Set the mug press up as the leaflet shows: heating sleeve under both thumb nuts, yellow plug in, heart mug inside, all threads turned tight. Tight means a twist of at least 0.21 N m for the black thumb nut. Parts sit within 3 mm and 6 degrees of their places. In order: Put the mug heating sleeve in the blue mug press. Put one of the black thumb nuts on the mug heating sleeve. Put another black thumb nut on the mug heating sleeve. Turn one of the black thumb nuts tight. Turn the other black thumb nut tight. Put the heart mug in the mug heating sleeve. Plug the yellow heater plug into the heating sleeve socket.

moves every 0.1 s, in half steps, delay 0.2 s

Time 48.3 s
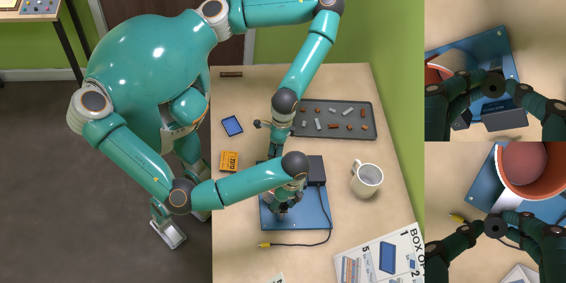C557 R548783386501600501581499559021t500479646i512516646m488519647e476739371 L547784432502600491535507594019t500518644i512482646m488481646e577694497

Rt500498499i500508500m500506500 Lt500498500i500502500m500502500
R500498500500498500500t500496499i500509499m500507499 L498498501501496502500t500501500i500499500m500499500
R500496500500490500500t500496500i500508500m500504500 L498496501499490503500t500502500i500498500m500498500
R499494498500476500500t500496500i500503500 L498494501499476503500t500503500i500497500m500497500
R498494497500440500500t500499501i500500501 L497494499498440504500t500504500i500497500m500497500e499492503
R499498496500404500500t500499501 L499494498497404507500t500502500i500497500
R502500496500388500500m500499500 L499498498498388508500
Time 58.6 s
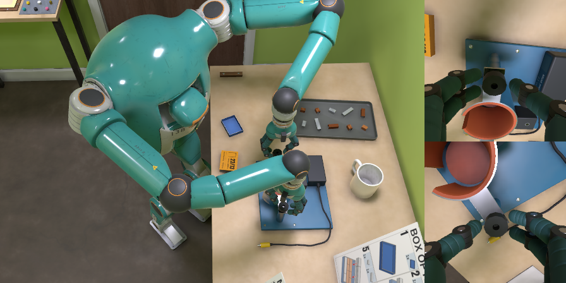C557 R548782386501600501596499473032t500475646i512524646m488525646e475723366 L547783432502600491596500528033t500526646i512476647m488475646e578698498

L500500500499474503500
hold
hold
Rt500505499i500497500m500496500 Lt500495500i500505500m500504500
R498500501501502502500t500506499i500496500 L500500500500502500500t500494500i500506500
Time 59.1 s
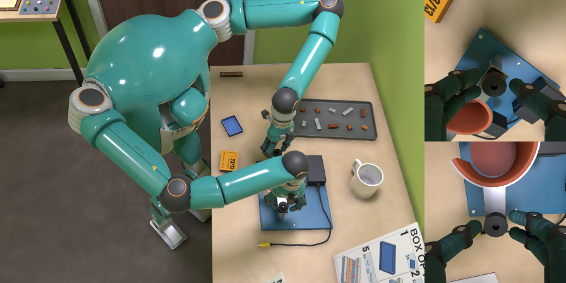C557 R548782386502600501600498502032t500475646i512524646m488525646e475723365 L547783432502600491583503555033t500526646i512476647m488475646e578698498

R498500501501508502500t500505500m500496500 L500500500500508500500m500505501
R500500500500520500500i500496500m500496500 L500500500501522497500t500498499i500501499m500500501
R501500502500558500500t500508497i500494498m500493498 L502500499501558494500t500495498i500503499m500502499e498494497
R502502503500596500500t500517493i500488496m500487496 L502500499502594492500t500491497i500506498m500505498
R502500503500612500500t500514494i500492497m500490496 L502500499502610492500t500490496i500507498m500507497
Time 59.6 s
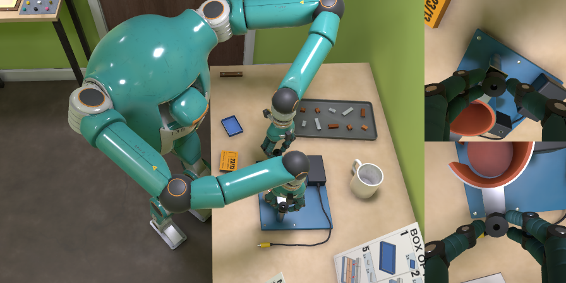C557 R548782386501600501598499481022t500480645i512519646m488520646e475723366 L547783432502600491593501536023t500520645i512481646m488479647e578698498

R504500502501614497500t500513495i500492498m500490497 L500502500503614491500t500491497e499494496
R504500502501616497500t500513495i500492498m500489497 L499500498503616491500t500493498i500503499m500504499
R504500502502616499500t500514495i500491498 L499500498503616491500t500494498
R506500501500616500500i500491497 L499500498502616492500t500493497i500503499e499496498
R506500501500616500500t500513495i500492497 L499500498502616492500t500491497i500504499m500505499
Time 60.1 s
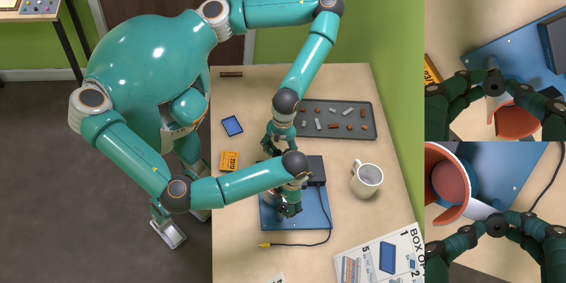C557 R548782386501600501532501405020t500482645i512517646m488519646e476725366 L547783431502600492577493437021t500520645i512483646m488480646e578697498

R504500499502616499500t500511496i500493498m500490497 L499500498501616490500t500490496i500505498
R504500499502616499500t500510496i500494498m500491497e502514503 L497500499501616490500t500489496m500506498e499494496
R504500499500616500500t500509497 L497500499502616489500t500488496i500507498m500507498
R503500498500616500500t500508497i500494498m500492497 L497500499503616491500
R503500498501616497500 L497500499502616492500e499496498
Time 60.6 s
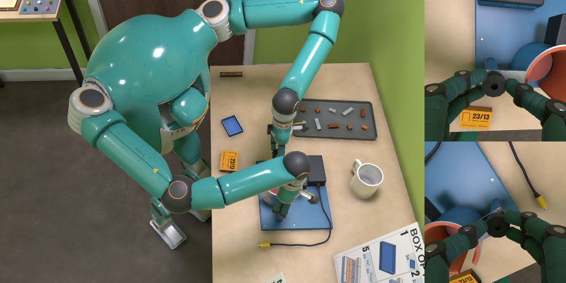C557 R549782386501600501432502427020t500482645i512518646m488520646e476728367 L547784431502600491481492402020t500519645i512483646m488481646e578696497

R502500499499618498500 L497500502502614492500
R501500497500618500500m500491497 L497500502501614490500t500491497m500507499
R501500497502616499500 L499500503503616491500m500506499e499496498
R500500500501616497500 L499500503503616491500t500492498i500507498
R500500500500616500500 L499500503502616492500t500493498i500506498
